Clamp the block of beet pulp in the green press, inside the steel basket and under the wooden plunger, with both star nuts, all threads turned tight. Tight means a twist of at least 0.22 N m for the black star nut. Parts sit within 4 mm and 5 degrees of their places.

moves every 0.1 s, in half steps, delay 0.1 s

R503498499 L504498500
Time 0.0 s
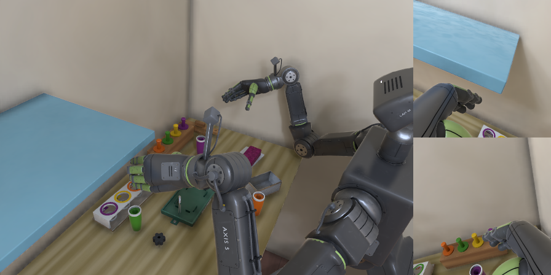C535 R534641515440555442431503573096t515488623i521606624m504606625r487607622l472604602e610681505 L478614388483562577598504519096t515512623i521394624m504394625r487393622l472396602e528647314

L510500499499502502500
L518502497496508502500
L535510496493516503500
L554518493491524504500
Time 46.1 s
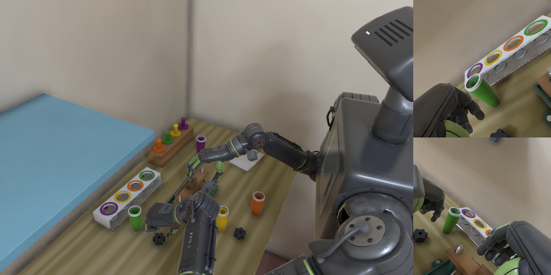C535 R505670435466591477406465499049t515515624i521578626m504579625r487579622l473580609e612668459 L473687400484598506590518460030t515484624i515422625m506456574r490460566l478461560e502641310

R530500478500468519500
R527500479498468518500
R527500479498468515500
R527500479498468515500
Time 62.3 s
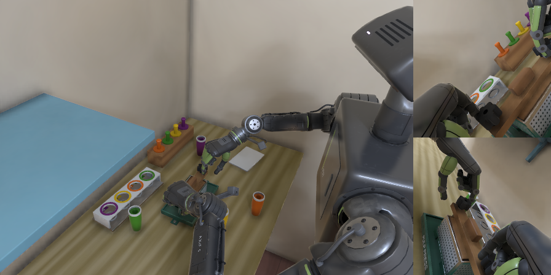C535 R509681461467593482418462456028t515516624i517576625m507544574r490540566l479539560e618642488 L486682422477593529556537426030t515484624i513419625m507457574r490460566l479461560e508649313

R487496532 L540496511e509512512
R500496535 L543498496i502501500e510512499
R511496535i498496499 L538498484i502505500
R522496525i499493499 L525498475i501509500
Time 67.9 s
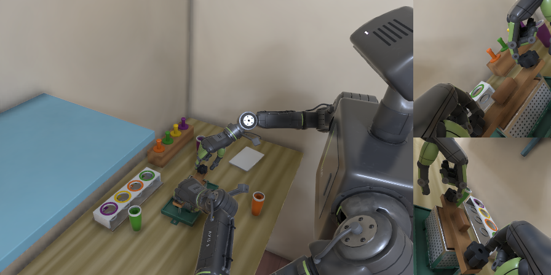C535 R507682467467593483417463458031t515516624i514581625m507544574r490540566l479539560e616641489 L493682424478593529556537425030t515484624i515420626m506457574r490460566l479461560e509651315

R496492483507526481500i502487499 L494492517477488484500
R493492484507528481500 L498492518477488481500
R492492486508530479500 L498490515480490483500i500503500
R491492488506530478500 L488490512485492486500i499496501
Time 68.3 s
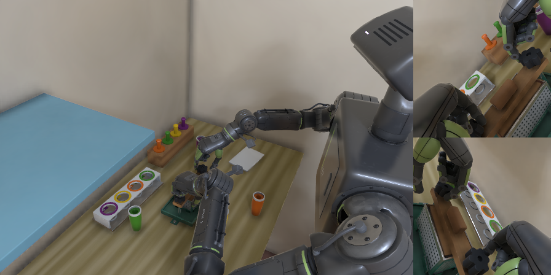C535 R505680464480598495405480476027t515516624i515572625m507544574r490540566l479539560e611643489 L492681428489599510566515426024t515484624i516432624m507457574r490460566l479461560e505646329

R493492489506530478500i501496499 L479490504488494488500i499492501
R494490487504528479500i501499499 L475492494490494489500i499492501
R497490486502526482500i500501500 L477494488491494492500
R497490489502522485500i500503500 L484496488491496492500i500497500
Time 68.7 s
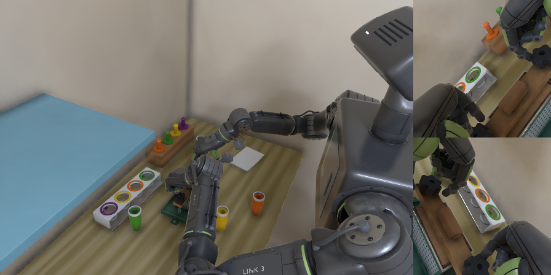C535 R504679463495600500400495497026t515516624i516570624m507544574r490540566l479539560e602649485 L487680428497600502570503429028t515484624i515424626m507457574r490460566l479461560e503643333

R500494493502512489500i500504501 L492494490
Ri500504501
Ri499504501
Ri499503500
Rt500505500i499495500 Lt500495500i500505500
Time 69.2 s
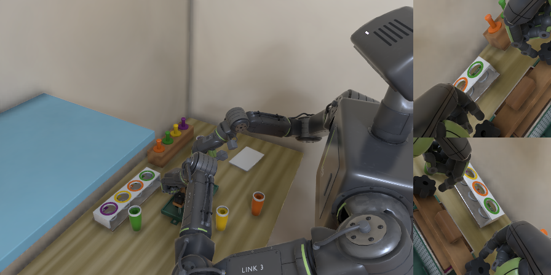C535 R504679462500600500400500502028t515516624i515576625m507544574r490540566l479539560e598650485 L486679427499600499571500429029t515484624i515423625m506457574r490460566l479461560e503642333

Ri500495500
Rt500505500i500495500 Lt500495500i500505500
Rt500504500i500494500 Lt500496500i500505500
Rt500504500 Lt500496500i500505500
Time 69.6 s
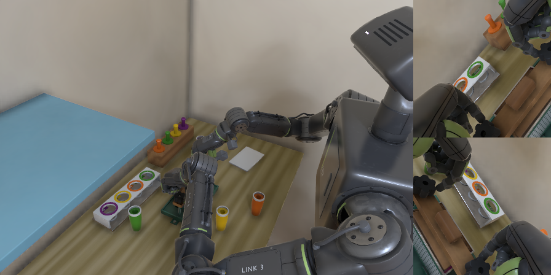C535 R504679462500600500400500502021t515521624i515571625m507544574r490540566l479539560e598650485 L486679427499600499571500429021t515479624i515428625m507457574r490460566l479461560e503642333

Ri500499500 Lt500496500i500505500
Rt500499500i500497499 Lt500499500i500505500
Rt500507499i501490498m500500499r500500499l500500499 Lt501494499i501506499m500500499l500500499
Rt501515496i502482495m500500497r500500497l501500497 Lt501486496i502514496m500500497r500500497l501500497
Ri503482495 Lt501484496i502515496
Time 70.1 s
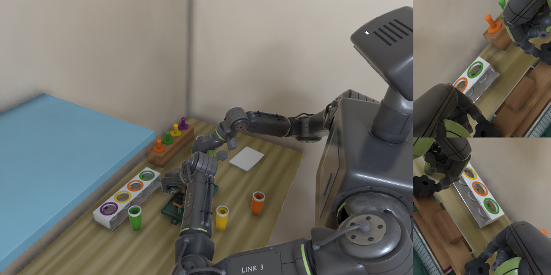C535 R504679462500600500400500502016t515524624i515568625m507544573r490541565l479539559e598650485 L486679427499600499571500429016t515476624i515433625m507457573r490460565l479461559e503642333

Rt501516496i503482495m500500497r500500497l501501497 Lt501488497i501511497m500500497r500500497
Rt501517495i503481494m500500497r500500497l501500497 Lt502486497i501512497m500500497r500500497l501500497
Rt501519495i504479493m500500497l500500498 Lt503484496i502514496m500500497
Rm500500497r500500497l500500498 Lt503482495i502516495m500500497r500500497
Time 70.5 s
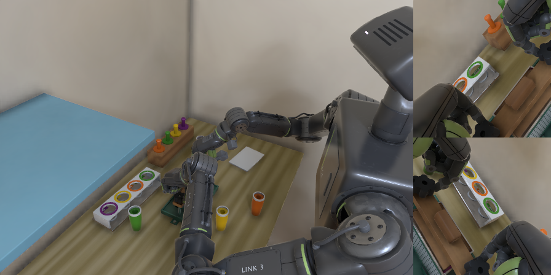C535 R504679462500600500400500502015t516525624i515567625m507544569r490540561l479539555e598650485 L486679427499600499571500429015t514475624i515433625m507457569r490460561l479461555e503642333

Rm500500497r500500497l500500498 Lt504480494i503518494m500500497r500500497l500500498
R503496495500500500500m500500497l500501498 Lm500500497l500500498
Rm500500497r500501497l500501498 Lt504479494i503520494m500500497r500499497
Lm500500497l500499498
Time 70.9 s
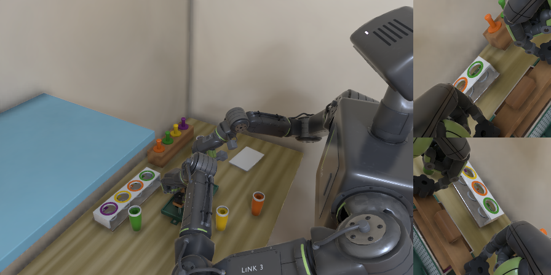C535 R504679462500600501400500503015t515526624i516567625m507544565r490541558l479540553e598650485 L486679427499600499571500429013t515474624i516434625m507456566r491460558l479461553e503642333

Rm500501498l500501499
L504496498
Rm500501498r499501499l500501499 Lm500499499r499499499l500499499
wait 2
Re499490509 Lr500498499l500499500
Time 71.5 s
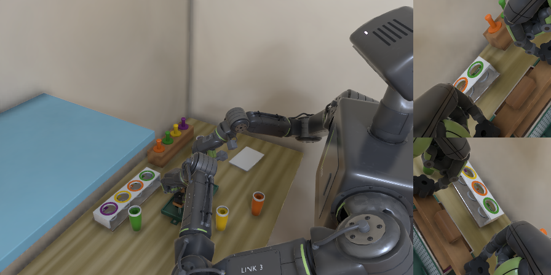C535 R504679462500600501400500503015t515526624i516567625m507545563r490542556l478541551e599650485 L486679427499600499571500429013t515473624i516434625m507456563r490458556l478459551e503642333

Re499468525
Re496452537
Re495446539
Re492446535
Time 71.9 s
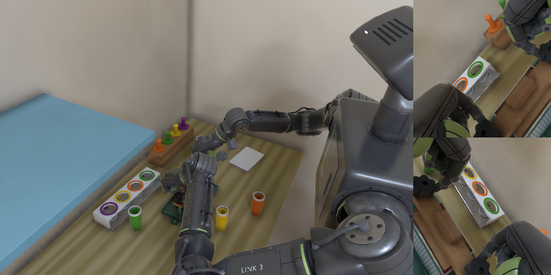C535 R504679462500600501400500502014t515527624i516567625m507545562r490542556l478541551e598641491 L486679427499600499571500429013t515473624i516434625m507455563r490457556l478458551e503642333

Rt503517495i502479493r500501499e493448531
Re490450527
Re490452524 Lt505480494
R503496499e491462518
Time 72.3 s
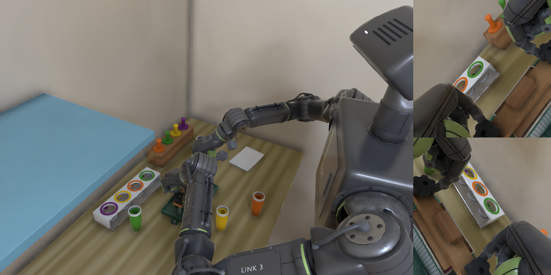C535 R504679462500600501400500502014t515527624i515566625m507545562r490543556l478542551e596630497 L486679427499600499571500429013t515473624i516434625m507455563r490457556l478458551e503642333

Re495480509
hold
hold
R502498501502532501500 L503496499500530500500
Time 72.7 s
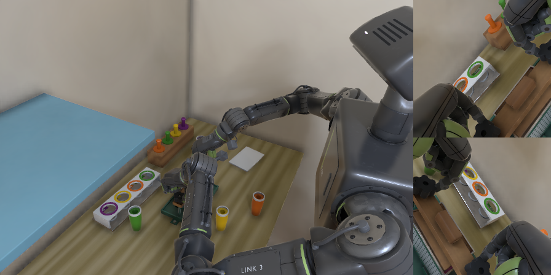C535 R504679462500600500400500502014t515527624i515566625m507545562r490543556l478542551e596628498 L486679427499600499571500429013t515473624i516434625m507455563r490457556l478458551e503642333

R503498502502562501500 L503496499500560500500
R503496502502572501500 L503496499500570500500
R503498502502572501500t504515496i503482495 L504496500500572500500e477466484
R504498500502572501500t504517495i503480494 L506496501502572501500
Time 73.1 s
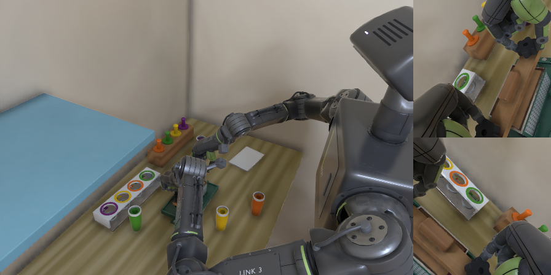C535 R504679462499600500410499543014t515527624i515566625m507545562r490543556l478542551e590637493 L486679426499600499537499407013t519473624i516434625m507455563r490457556l478458551e498636328

R504498500503572499500 L507496500502572501500t499481494
R504498500503572499500 L507496500500574500500
R506498499503570499500t505518495e442534453 L507496500501572498500
R506498499501558498500e449518464 L507494500501560498500t496481494
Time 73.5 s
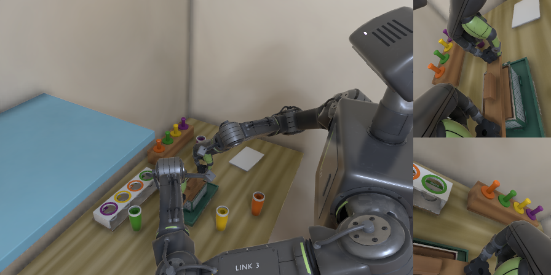C535 R504679462499600501444499583014t513526624i516565625m507545562r490543556l478542551e578646484 L486679427498600500484499401013t521473624i515434625m507455563r490457556l478458551e496631331

R505498496501544498500t508518495e449480495 L508494498500546500500
R505498496501538498500e440428529 L508496498500540500500
R507498500501536498500t512518495e439408535 L508496498500538500500t494481494
R509498501501532498500e451426519 L508494498500534500500
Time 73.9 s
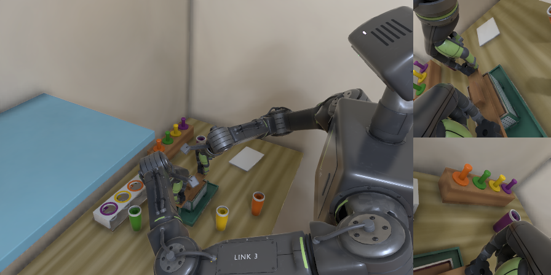C535 R503679462499600502474498596014t509527623i517565625m507545562r490543556l478542551e567635487 L486679427499600500453500412013t522473624i515434625m507455563r490457556l478458551e497630337

R508498498499528497500t514519495e463448508 L508496495500530500500t491481494i504520493
R508498498498526499500e467460501 L508496495498526499500
R508498498498526499500t516519494e471466498 L508496495498526499500
R508498498499526497500e473470495 L508496495500526500500t490481494
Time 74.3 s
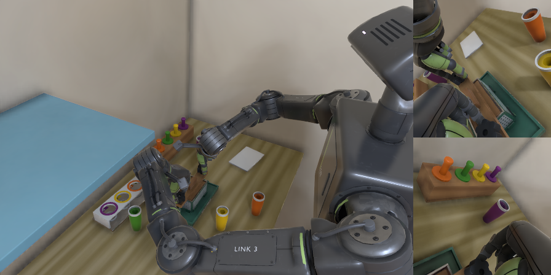C535 R504679462499600502493498600014t509526623i517565625m507545562r490543556l478542551e560626488 L486679427499600500437499422013t523473624i515434625m507455563r490457556l478458551e497628342

R508498498499526497500e474474493 L508496495500526500500t488481494i504521493
R507498497499526497500e475478492 L508496495500528500500
R502496497500498500500e501504498 L502496497500498500500t487481494
hold
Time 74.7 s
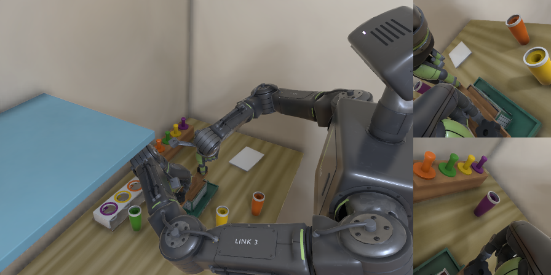C535 R504679462500600502508498600014t510526623i517565625m507545562r490543556l478542551e557622487 L486679428499600501426500432013t524473624i515434625m507455563r490457556l478458551e498627344

Lt485481494
hold
hold
R502496497500502500500t511516496i501485495 L502496497500502500500t492484496i503517495
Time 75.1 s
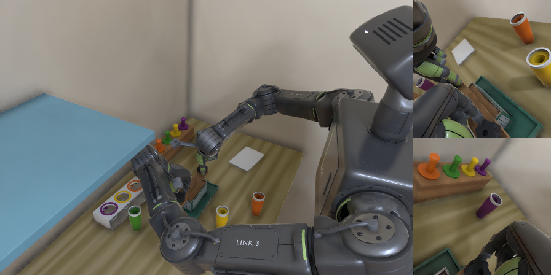C535 R504679462500600502502498600014t511526623i517565625m507545562r490543556l478542551e558623487 L486679427499600501431500428013t522473624i515434625m507455563r490457556l478458551e498627344

Rt505506499i500494498e494490501 Lt495494499i501507499
R502496497500500500500t500499500i500501500 L504496498502502501500t500501500i500499500
Rt500497500i500503500e494488501 Lt500503500i500497500
Rt501495500i500504500 Lt499505500i500495500
R503496499t503490501i499511500m500499505r500499502l500499501 L502498497500500500500t495510500i500490500m500501505r500501502l500501501
